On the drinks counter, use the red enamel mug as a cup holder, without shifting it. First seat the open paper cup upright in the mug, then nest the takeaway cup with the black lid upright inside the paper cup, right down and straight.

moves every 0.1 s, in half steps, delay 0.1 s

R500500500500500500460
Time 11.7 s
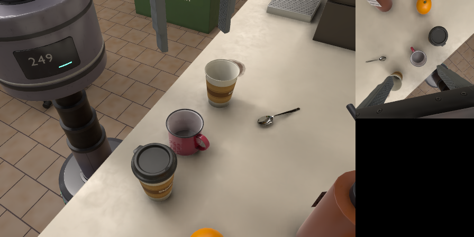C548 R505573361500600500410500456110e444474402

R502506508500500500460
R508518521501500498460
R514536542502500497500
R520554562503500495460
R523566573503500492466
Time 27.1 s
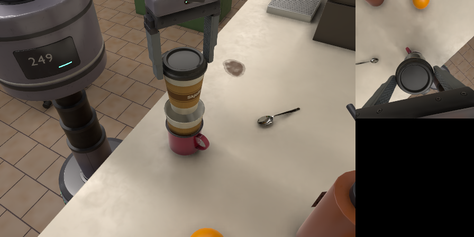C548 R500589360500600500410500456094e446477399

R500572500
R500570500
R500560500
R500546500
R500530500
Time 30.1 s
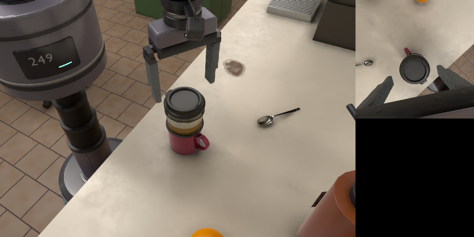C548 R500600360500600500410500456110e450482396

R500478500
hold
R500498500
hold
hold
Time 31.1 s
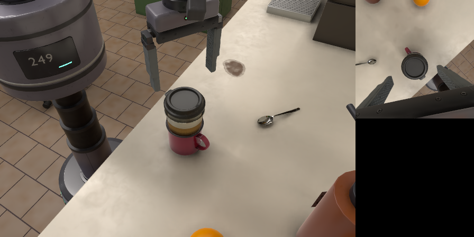C548 R500594360500600500410500456110e448479397

hold
hold
hold
hold
hold
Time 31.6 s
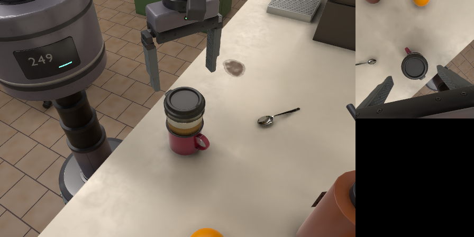C548 R500594360500600500410500456110e448479397

done
